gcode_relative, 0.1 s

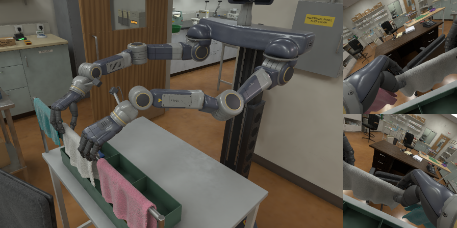R 792 -205 304, 20 26 -95, 98 1 21, 17, tips 15 27 125, 22 59 127, 4 59 126, -13 58 123, -28 55 109. L 791 -22 306, 20 -26 -95, -98 0 -21, 17, tips 15 -28 125, 21 -60 127, 4 -61 126, -13 -58 123, -28 -57 109. Base. Camera 1069 623 794, -62 -63 -46, -73 68 4

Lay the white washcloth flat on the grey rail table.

T1 G91 G1 X0.0 Y0.0 Z1.0 A0.0 B0.0 C0.0 S2.7
T1 M100 (middle) 0.6 -1.3 -0.7
T2 G91 G1 X0.0 Y0.0 Z1.1 A0.0 B0.0 C0.0 S2.4
T2 M100 (thumb) 0.0 -1.0 -0.8
T2 M100 (index) -0.1 1.1 -0.1
